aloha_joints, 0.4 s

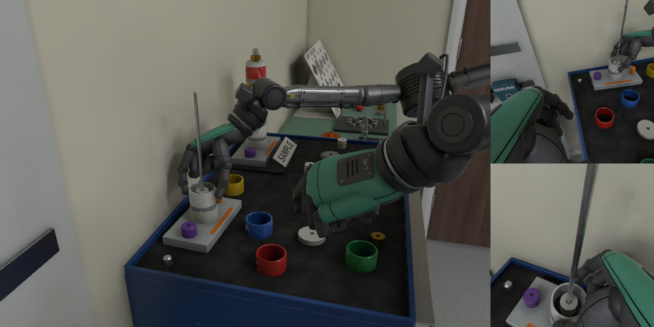R joints 70 3 -53 46 -130 51 -138, 690 56 78, 0 50 -87, 100 0 0, 35, tips 16 12 124, 15 79 125, 6 45 63, -10 43 56, -22 42 51. L joints 68 94 -63 130 82 -46 59, 430 245 172, 6 -49 -87, -99 -13 0, 40, tips 15 -9 125, 15 -85 125, 6 -43 74, -10 -40 66, -21 -39 60. Torso joints 351. Base. Camera 399 733 461, 26 -87 -41, -96 -28 -3
[1.181, 1.632, -1.091, 2.272, 1.437, -0.811, 1.026, 0.42, 0.015, -0.009, 0.125, 0.015, -0.085, 0.125, 0.006, -0.043, 0.074, -0.010, -0.040, 0.066, -0.021, -0.039, 0.060, 1.214, 0.050, -0.923, 0.797, -2.269, 0.889, -2.401, 0.36, 0.016, 0.012, 0.124, 0.015, 0.079, 0.125, 0.006, 0.045, 0.063, -0.010, 0.043, 0.056, -0.022, 0.042, 0.051, 0.351, 0.000, 0.000, 0.000]

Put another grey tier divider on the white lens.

[1.181, 1.631, -1.090, 2.273, 1.435, -0.813, 1.029, 0.41, 0.016, -0.009, 0.124, 0.015, -0.084, 0.125, 0.006, -0.043, 0.074, -0.010, -0.040, 0.066, -0.021, -0.039, 0.060, 1.184, 0.161, -0.906, 0.924, -2.222, 0.932, -2.432, 0.50, 0.015, 0.003, 0.124, 0.015, 0.090, 0.125, 0.006, 0.043, 0.073, -0.010, 0.041, 0.063, -0.021, 0.041, 0.057, 0.351, 0.000, 0.000, 0.000]
